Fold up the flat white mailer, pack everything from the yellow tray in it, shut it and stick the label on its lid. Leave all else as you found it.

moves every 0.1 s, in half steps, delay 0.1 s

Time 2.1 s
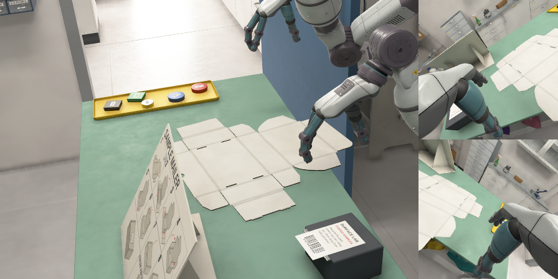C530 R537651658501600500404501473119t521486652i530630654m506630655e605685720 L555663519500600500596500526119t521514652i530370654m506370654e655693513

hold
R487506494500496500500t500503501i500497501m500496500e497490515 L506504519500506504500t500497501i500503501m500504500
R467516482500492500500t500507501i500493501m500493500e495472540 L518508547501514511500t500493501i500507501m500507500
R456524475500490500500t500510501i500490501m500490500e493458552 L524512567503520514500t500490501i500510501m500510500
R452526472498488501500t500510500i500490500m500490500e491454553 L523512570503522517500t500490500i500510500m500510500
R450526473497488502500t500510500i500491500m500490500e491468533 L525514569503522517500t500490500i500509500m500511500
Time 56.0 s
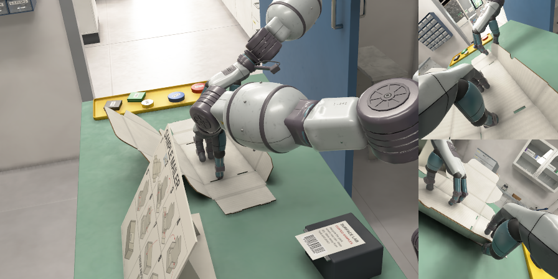C530 R486692620475596491409474468026t521534653i530580655m506581655e600607709 L484695563499600501531501405074t521490653i530394654m505395655e568618461

R455494466t501501500
R466494460t501502500
R476496454 Lm500493501
R489498451
R498498453t501502500
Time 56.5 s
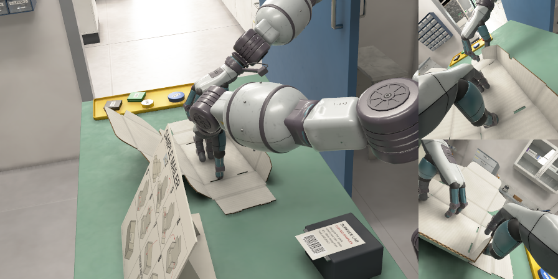C530 R480690609476597491409474468025t521535653i530580655m506581655e593613703 L484695563499600501531501405074t521489653i530394654m506394654e568618461

R508500454502500492500
R516502459506500485500
R523504464506500483500t501501500 Lm500494502
R527510471506500483500t501500500e480496489
R525516479506500483500
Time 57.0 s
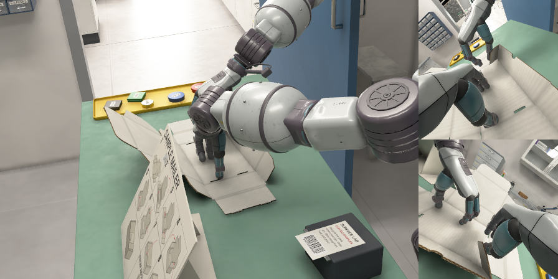C530 R486690599486599495407485467023t521537653i530580655m506581655e588615699 L484695563499600500531501405074t521489653i530394654m506394654e568618461

R522518485506500485500
R514516492503500489500t501499500
R497506499501500497500t501498500
R477488513496500514500
R463476528491500526500t500498500
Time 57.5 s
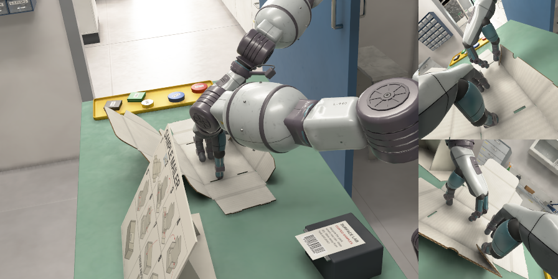C530 R489690598489599496406488467024t522536653i530580655m506581655e587615699 L484695563499600501531501405074t521489653i530394654m506394654e568618461

R461470541492500518500t500498500 Lm500494502
R468470548
R484464548t499500500
R495462544
R479460532494500494500
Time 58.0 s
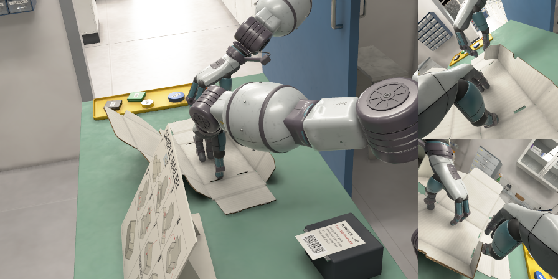C530 R484679609480598493408479468025t521535653i530580655m506581655e593606705 L484695563499600501531501405074t521489653i530394654m506394654e568618461

R453466522488498486500
R426488519482498480500
R411512521478498478500
R407520523478498478500
R405518524478498478500
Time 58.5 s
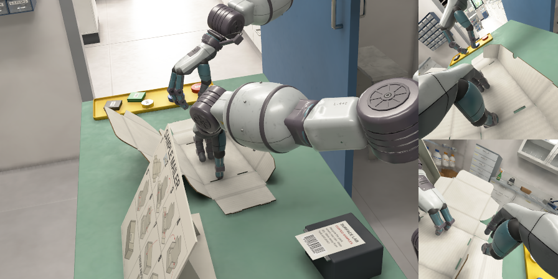C530 R467676615497597477406489469025t521535653i530580655m506581655e584605700 L484695563499600501531501405074t521489653i530394654m506394654e568618461

R407520523478498478500e440524447
R411524521477498479500e438530439
R420540518480498481500
R434562514485498486500
R461582508491500492500
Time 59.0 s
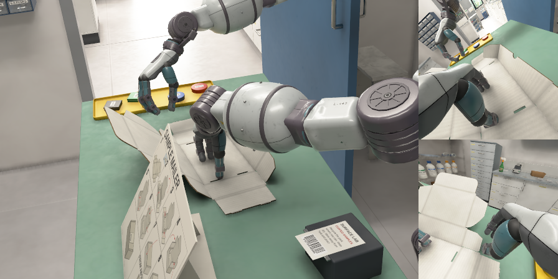C530 R447683619515590459406501467025t521535653i530580655m506581655e568615683 L484695563499600501531501405074t521489653i530394654m506394654e568618461

R483590503 Lt496500501
R495562503 L500540496
R497526502
Lt497500500
R497508499502500499500 Lt498501500i500501500m500497501
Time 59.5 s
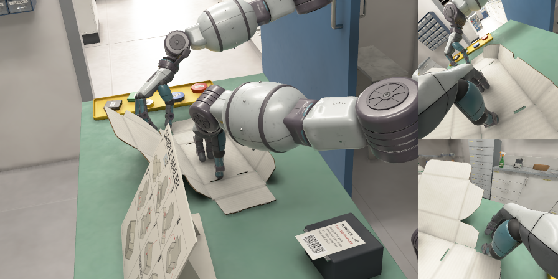C530 R445695620516589457405501467025t521535653i530580655m506581655e567621678 L484695563499600500531500405074t522489654i530394654m506395655e568618461

R496508498 Lt500495500i500505500m500502500
R502508483 Lt500488499i500509500m500504499
R508508470
R514510464 Lt500490499i500504500m500503500
R517508465498500501500e510494513 Lt499492500i500502501m500500501
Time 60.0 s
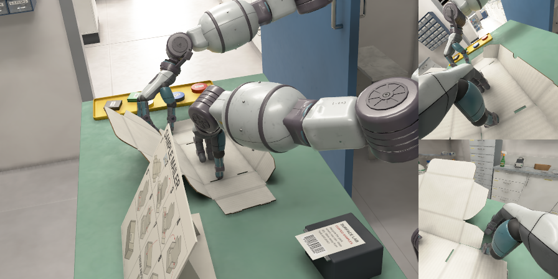C530 R448695614516589458405501467025t521535653i530580655m506581655e568621679 L483696562500600500531501405071t522489653i530397654m506398654e568618461

R530500483496500509500 Lt499495500i500501500m500498500
R544490505494500517500 Lt499496500m500498500
R560494512491500521500 Lt499497500i499500500
R562500504492500523500 Lt499498500
R552504491502502524500 Lm500498501
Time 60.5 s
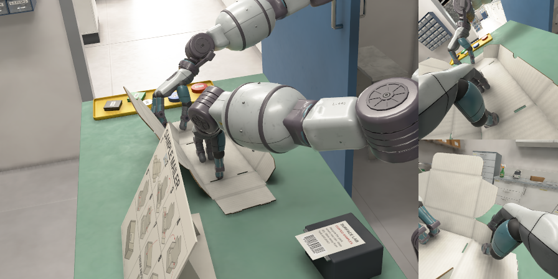C530 R461693613501589454407485468026t521535653i530582655m506581655e582619693 L483696563500600501530501405072t522490653i530397654m506397654e568618461

R540498477509504525500e530460541 Lt499498501i500498501
R531496469511502519500i500498499e512464525
R521496468512502509500 L501542497i500498500
R515500466514502504500t500502500i501498499 L501542497t499499500
R507500464516504505500e508534491 Lm500498500
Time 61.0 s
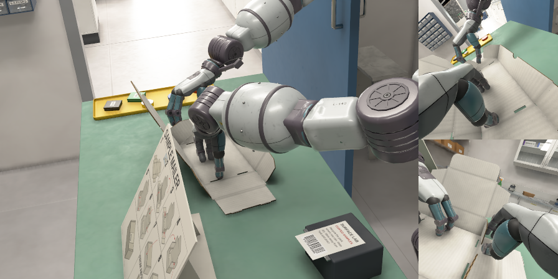C530 R469691606486592465409474468025t521535653i530580654m506581655e586614698 L483696563500600501530501405072t522490653i530398654m506397654e568618462

R500502456520506507500e506552478
R495502450523506508500e497556470
R489504451523506508500
R486514455522506506500i500500501
R481520462520506507500
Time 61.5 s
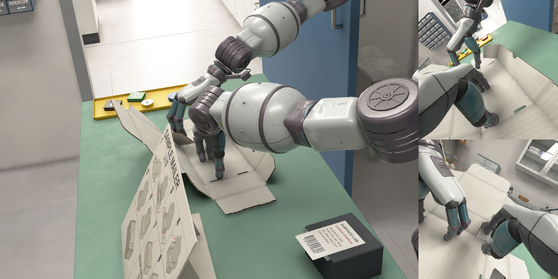C530 R468691595478596484409474468024t521536653i530579654m506581655e585627691 L483696563500600501530501405072t522490653i530397654m506396654e568618462

R484522472516506505500i500501501
R489514485
R494504501499498498500
R496496518488496491500i500501500
R496492530480494486500
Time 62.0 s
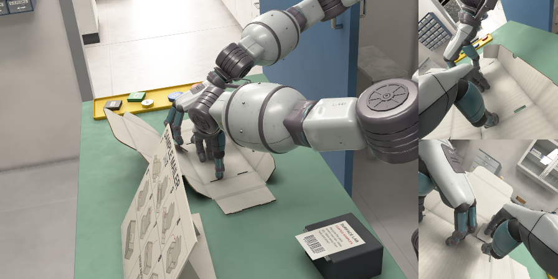C530 R467692592478597487408475468024t521536653i530580655m506581655e583629688 L483696563500600501530501405072t522490653i530397654m506396654e568618462

R495488532477492483500i500501500
R491484537480494486500i500502500
R482476545489498493500
R470470545i500501500
R455468535i500499500
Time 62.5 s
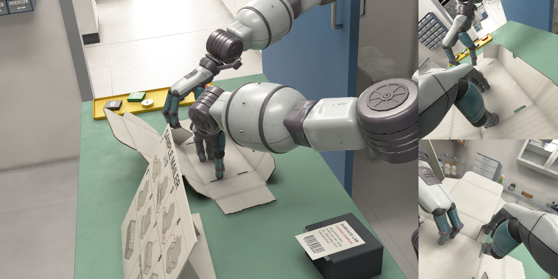C530 R465685602487596474408478468025t521536653i530581655m506581655e584618695 L483696563500600501530501405072t522490653i530397654m506396654e568618461

R456474520
R473490509
hold
hold
hold
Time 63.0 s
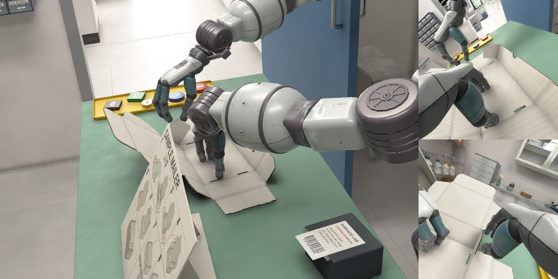C530 R460681605487596474408479468025t521536653i530580655m506581655e582616694 L483696563500600501530501405072t522490653i530397654m506396654e568618462

hold
hold
R502484495502490499500t500497500i500503500m500503500 L501498497
R507466489504478500500t500494500i500506500m500506500 L502458496503498501500t499495500i500504500m500504500
R512462484507470501500t500491500i500509500m500509500 L513434490504486502500t500485500i500512500m500508500e508460449
R521478481508468502500t500490500i500510500m500510500 L531436482504472502500t501473497i500520498m500512499
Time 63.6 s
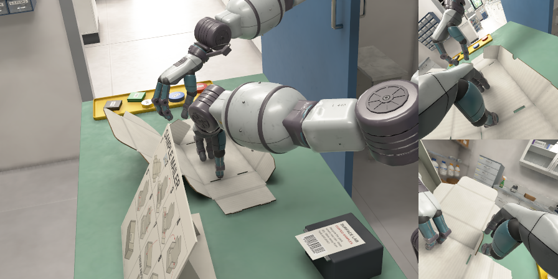C530 R460676603489596475412479458033t521531653i530585655m506585655e580612695 L483690562499600501532502405067t522486653i530399654m506398654e568613455

R528496480507468501500 L546460481505466502500t500501500i500499500m500500501
R518504487504478500500m500503500 L531482489504478500500t500507501i500496501m500499501
R503506498502492499500 Lt499507502i500498501m500502501
Re497494499 Lt500495500i500507500m500508500
Lt500491500i500510500m500510500
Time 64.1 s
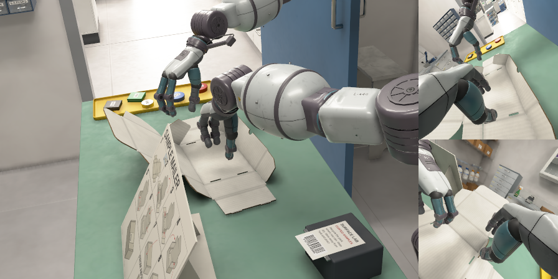C530 R465673600492597478421480442050t521523653i530593655m506593655e579611694 L490681559497600504549504413052t521479654i530407655m506405655e572609446

Lt500489500i500510500m500510500
Lt500491500i500505500m500506500
R503506498 Lt500497500i500504500m500506500
Lt500499500m500501500
L500506500t501486496i500511497m500505498
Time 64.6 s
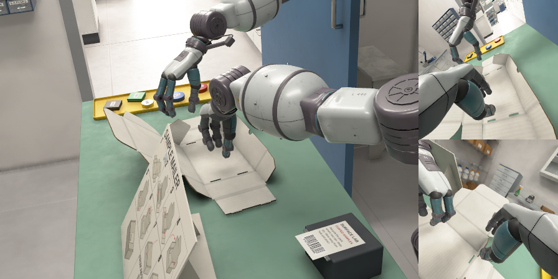C530 R464673600493597478421481442050t521523653i530593655m506593655e579610694 L490681559498600504549504413029t522467653i530418655m506417655e572609446

R500502500500498500500 L502496499500498500500t500498500i500501500m500502500
R507500496502492499500 L510482497501492502500t500495499i500503499m500503499
R516500491504484500500 L519470494502484503500t499505501i500495501m500499500
R522502485507476501500 L532464487503474501500m500499500
R521500481508470502500 L539462483503466501500i500497501
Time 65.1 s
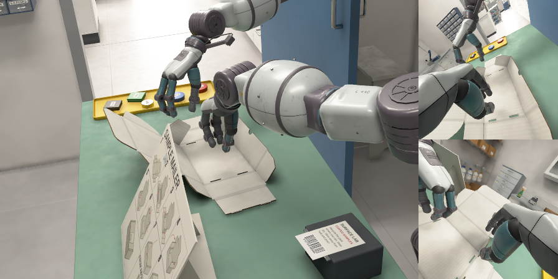C530 R466673599494598479427482435050t521523653i530593655m506593655e578610694 L492676558496600504556506418021t522462652i530421654m506420654e574607441

R520498482508466502500 L538464481503464501500t500502501
R521500481509466500500 L538474481503466501500
R521502481509466500500 L533482481502466503500
R521500481509466500500 L530488481500466504500
R520500482509466500500 L529494481500466504500e520522486
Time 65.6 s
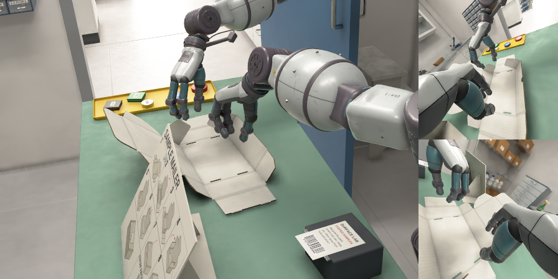C530 R472672594498599486451486414050t521523653i530593655m506593655e574612690 L502667553492600505580510441025t521465653i530419655m506419654e581610432

R521502481509466500500 L527500482500464504500e517524490
R523506480509466500500 L527508482500464504500
R521508481510468501500 L527514482500466504500
R520512482510468501500 L524514482499466507500
R518528483507470501500e479506475 L522516483499466507500
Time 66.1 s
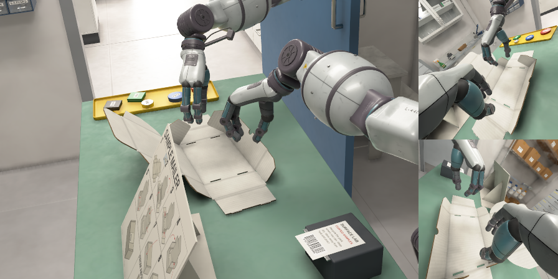C530 R478673589499600494481494402050t521523653i530593655m506593655e569613684 L509667547486599503594515470025t521465653i530419655m506419654e587619430

R514560488504478500500 L522520483498466505500
R508576493504488500500 L522520483498464505500
R503572498502494499500 L523522484498464505500e504534519
R499556498 L523520484498466505500
R500548500 L521518484498466505500
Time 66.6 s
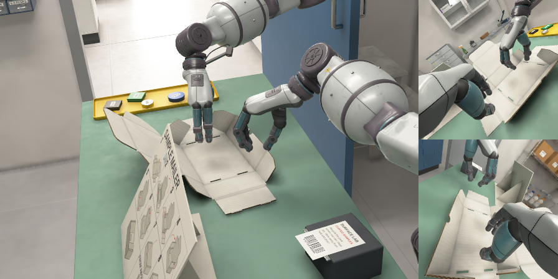C530 R481688587500600497495497400050t521523653i530593655m506593655e567619679 L514671542479598499598521503025t521465653i530419655m506419654e590628434

R503544501 L522522483498466505500
R502524499 L523522484498466505500
L521518488498468504500e500528528
L512512493497482502500
hold
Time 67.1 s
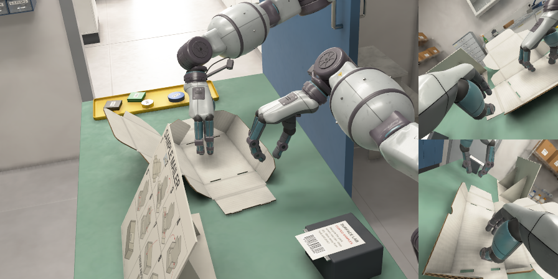C530 R481695587500600497495497400050t521523653i530593655m506593655e568622678 L520675538475597493591526532025t521465653i530419655m506419654e591636439

hold
R500502500
hold
hold
R503500501
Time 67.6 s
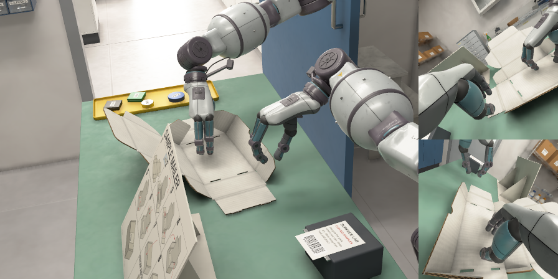C530 R481695587500600497495497400050t521523653i530593655m506593655e568622678 L520676537475597492591526532025t521465653i530419655m506419654e591636440

R506498499 L503502501
hold
R503500501
hold
hold
hold
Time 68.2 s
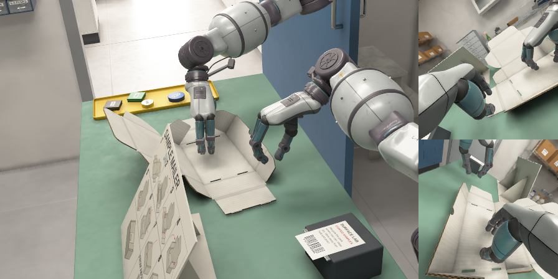C530 R482695587500600497495497400050t521523653i530593655m506593655e568622679 L520676538475597492591526532025t521465653i530419655m506419654e591636440

R500506500
R500512500
R502514499
R500514500
R498514501
R500518500
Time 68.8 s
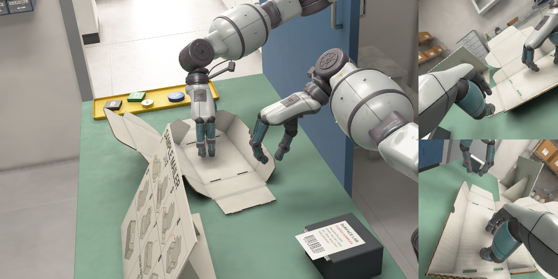C530 R482697587500600497495497400050t522523653i530593655m506593655e568623678 L520676538475597491591526532025t521465653i530419655m506419654e591636440

R500520500
L496502500
hold
R501518502497500499500
hold
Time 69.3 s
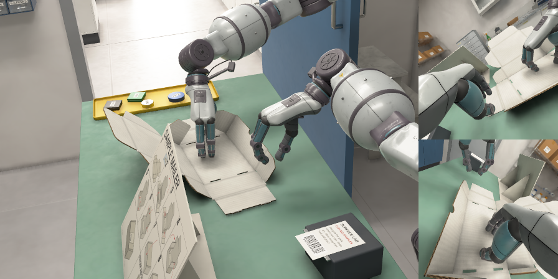C530 R482697587500600499495499400050t522523653i530593655m506593655e568622677 L520676537475597492591526532025t521465653i530419655m506419654e591636440

hold
hold
R499522503
R499524503
R501526502
R501528502
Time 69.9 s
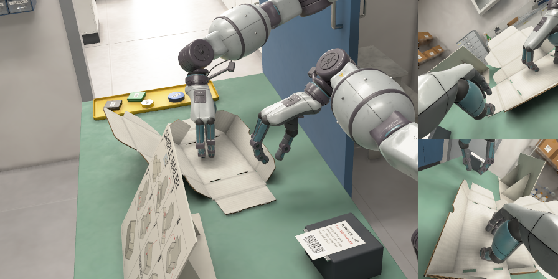C530 R482697587500600499495499400050t522523653i530593655m506593655e568622677 L521676537475597492591526532025t521465653i530419655m506419654e591636440

Rt499500501
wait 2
R501530502 L497530495
L497560490e519518494
Ri499500500 L498576492e520524498
L493570499e515522506
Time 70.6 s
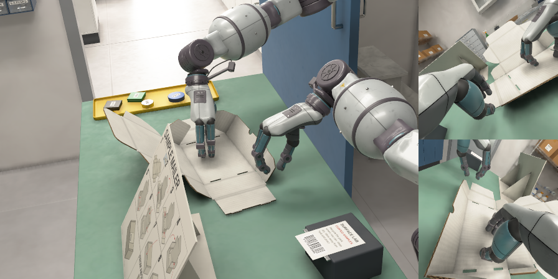C530 R482697587500600500495500400050t521523653i530593655m506593655e567622677 L521687536475597491591526532025t521465653i530419655m506419654e594640439

R499528503 L488548516e501518518
L481518531e487510530
L478504538e480506537
Rt499500500 L474502535e480504534
R501530502i501500500 L461498517e482496522
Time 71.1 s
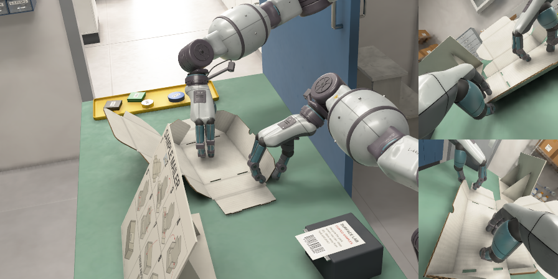C530 R481697587500600500495500400049t522523653i529593655m506593655e567622677 L517693543475597491591526532025t521465653i530419655m506419654e592643447

L448488497e482486508
L442484496e481482506
L446486503e479486512
L448486513t500498499e478488522
L452492525e476492530
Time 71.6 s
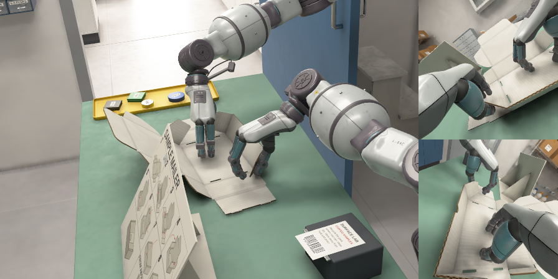C530 R482697587500600500495500400050t522523653i530593655m506593655e567622677 L504689544476597491591526532026t521466654i530419655m506419654e586639450

L461494536e475496537
L470496540502500499500t501498500e477498541
R502532503t498500501 L480496546503500494500
L488496548504500486500
L496504546506500483500
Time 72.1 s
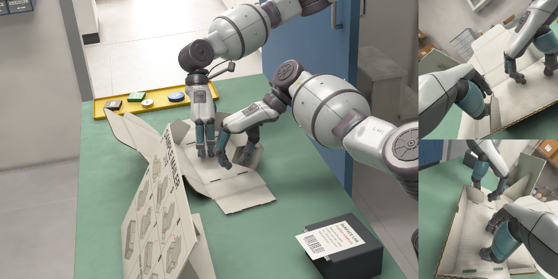C530 R482697587500600500495500400050t521523653i530593655m506593655e567622677 L498688555481598493593520532024t521463653i530419655m506419654e580639461

L502508545506500483500
L507514537506498485500t501501500
L509516532504500486500e493504525
L504514519t501502500e494500513
Ri499501500 L497502502500500500500t501502501
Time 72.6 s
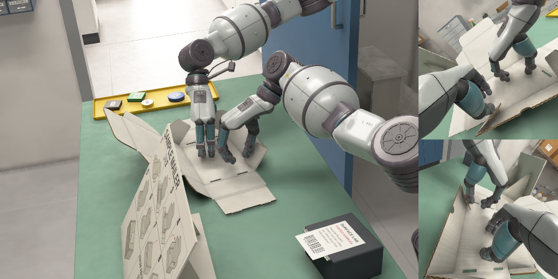C530 R482697587500600500495500400049t521523653i530593655m506593655e567622677 L501690564493600497594508533023t521463653i530419655m506419654e578640469

Rt498499500 L493486479496500514500t501502501
L489472460491500526500
L496468449492500518500
L505466449t500501500e510480448
R499530503 L519462460e508480454
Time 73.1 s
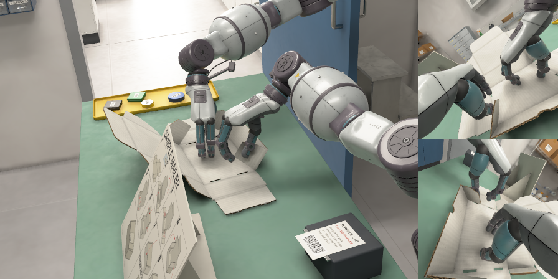C530 R482697587500600500495500400050t521523653i529593654m506593655e568622677 L501683554480598493592521532025t522465654i530419655m506419654e580637459

Ri501500500 L525458467502500499500t499500500e510484457
R501532502 L501462461511500499500e517486449
L465466446520500495500e525484438
L438490427531502494500e539490427
L428512417535504494500e550496421
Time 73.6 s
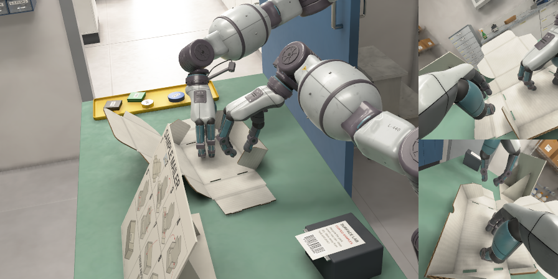C530 R482697587500600500495500400050t521523653i530593655m506593655e568622677 L498673541482598507593515533025t521465654i530419655m506419654e586633444

L425524409538504494500e554500426
L426524411539502496500e551500436
L429534416537502497500e546502451
L438552427533502497500e539508467
L460580454522500499500e529526490
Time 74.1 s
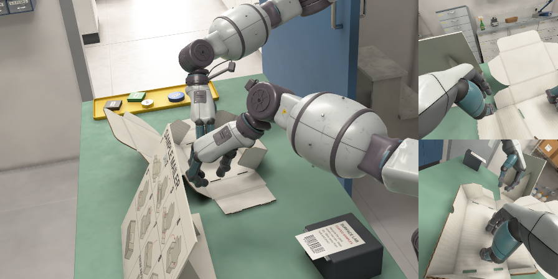C530 R482697587500600500495500400050t521522653i530593654m506593655e568622677 L481681520487591539594499533025t521465654i530419655m506419654e598633429

Ri499500501 L482598485e520538511
R500532504 L491572517
L487530535
Rt499501501i500502500 L487510542
L493510541498500501500
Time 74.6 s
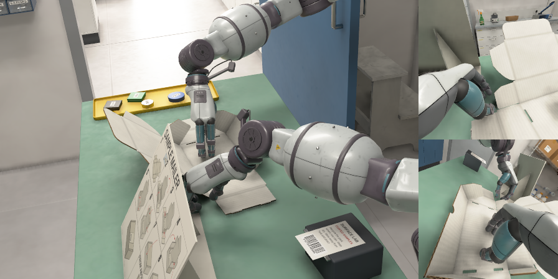C530 R482697587500600499495499400050t521523653i530593655m506593655e568623677 L477694524487590542594498533025t521465654i530419655m506419654e598640435

L514498536496500509500
L536490530494500517500
L549492534492500523500e537532493
L550500540490500522500e533534502
L535500549481498520500e511532524
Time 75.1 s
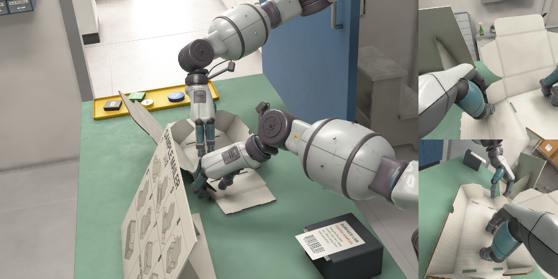C530 R482697587500600500495500400050t521523654i530593655m506593655e567622677 L487692533473589537593515533026t521465654i530418655m506419654e604647436

Ri500500499 L517494555474496515500
L500492557471496505500i500502500
L489492557473494497500
Rt498500500i500500501 L475494553474494491500
L466498549475494489500e434482574
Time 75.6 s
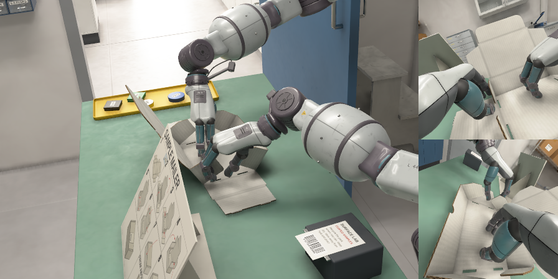C530 R482697587500600500495500400050t521523654i530593654m506593655e567622677 L487689545468594514591526532025t521465654i530420655m506419654e595649451

L462504542476494490500i501500499e437478572
L461508536477494492500e448480571
L461516529479494491500i501499500e457484566
L464516522482494492500i500498500e465486559
L479516512488498495500i500498501e480492534
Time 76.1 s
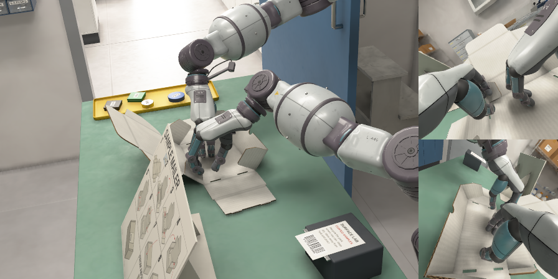C530 R482697587500600500495500400050t521523653i530593655m506593655e567623677 L479691553475597494591525532025t521465654i530421654m506419654e582645469

Rt498499500 L490506503497500499500i500498501
Ri500499499 L504498491510502501500
L512490481522506502500
L514486476529506502500i499499500
L514484476527506503500
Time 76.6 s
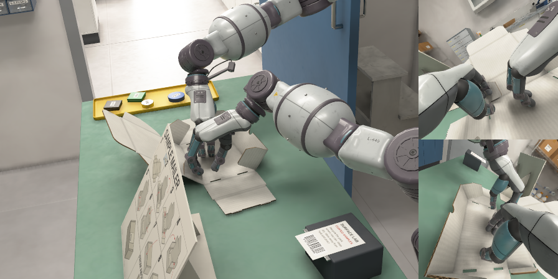C530 R482697587500600500495500400049t521523653i530592654m506593655e567622677 L481689551474596505592523532025t521465654i530419655m506419654e586646462

L514480464516504500500e528498440
Ri500501501 L510472453e519484444
L492466449502500499500e508478454
L476468454i500501500e500476468
L480482472
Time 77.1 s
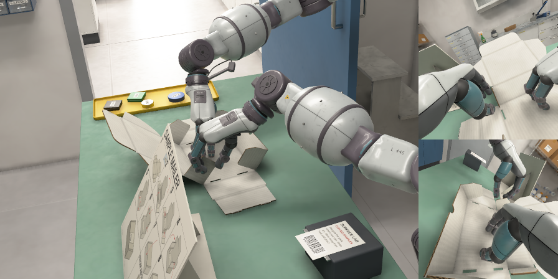C530 R482697587500600499495499400050t521523653i530592655m506593655e568623677 L482680540473596513592521532026t521465654i529419655m506419654e590643449

Ri500501500
hold
R501534502
hold
hold
Rt498500501 L493506499
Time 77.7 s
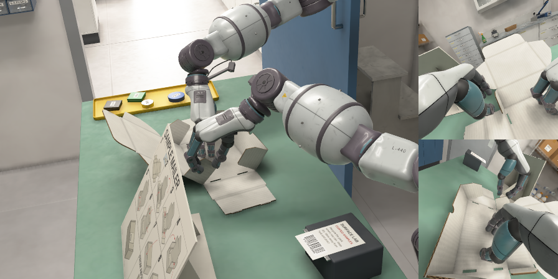C530 R482697587500600500495500400050t521523653i530592655m506593655e568623677 L481679539474596513592521532025t521465654i529420655m506419654e590642448

L491506500
Ri500502500 L491506500
hold
hold
R501532502 L495502498
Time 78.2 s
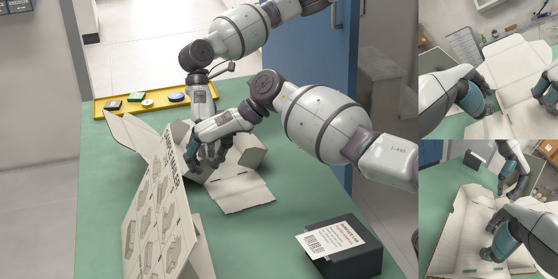C530 R482697587500600500495500400050t521523653i530593654m506593655e567622677 L480680538474596513592521532025t521465654i529420655m506419654e590642448

R501522502 L498498488505504497500
R501506502t499501500i500499500m500498500 L500492475510508497500
R501466502t500505500i500495500m500495500 L502486467512508498500
R503424501496502500500t501505500m500495500 L505486468512508498500
R514410501495512503500t501505500i500495500m500496500 L514484472512508498500
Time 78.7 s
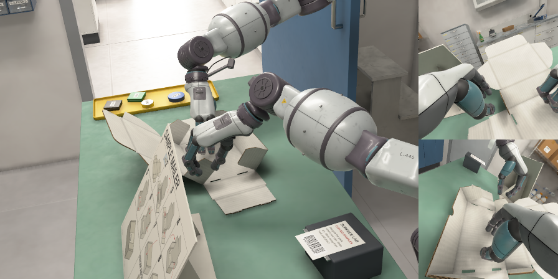C530 R481689587500600498494498400042t521527653i530590655m506589655e568620680 L480676533476595522594517528025t521465654i529420655m506419654e594641440

R531436501493524504500t501505499m500498499e534464552 L523494476511508496500e526486460
R539470503491530505500t501514497i500491498m500495498 L528500480513508495500
R539486503491534505500t500501500i500499500m500499500 L524494482514508497500
R540502502491534505500t499496501m500501501 L527498482512508498500
R539506501491534508500 L531498482512508498500
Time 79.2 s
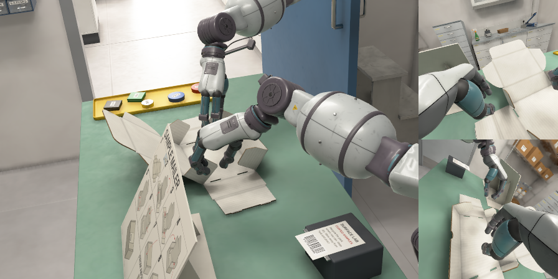C530 R490678587493600493467492406033t521533653i530585654m506586654e579612694 L487673527481592534597512523025t521465654i529420655m506419654e602638429

R541504500491534508500 L534498483513506495500
R541504500491534508500 L535496485513506495500
R541506500491534508500 L534498487512508498500
R542506501490534506500 L534500487512508498500
R540504502491534505500 L533498486514506497500
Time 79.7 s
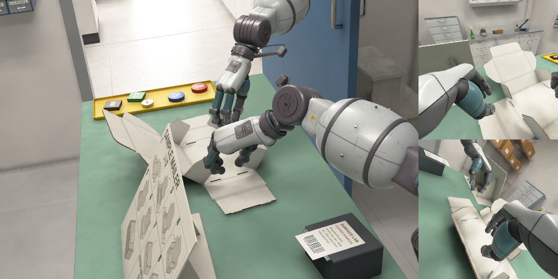C530 R501678587483598489440481422036t521530653i530586654m506586655e592609703 L497671524485588545598507518025t521465654i529420655m506419654e611637421

R538504499492536507500 L536496486514506497500e533488465
R538504499493536508500 L536498486514508497500
R539504501492534509500 L534496487512508498500
R538502502491536508500 L533494486512508498500
R539504501492536507500e534538499 L534496487514508497500
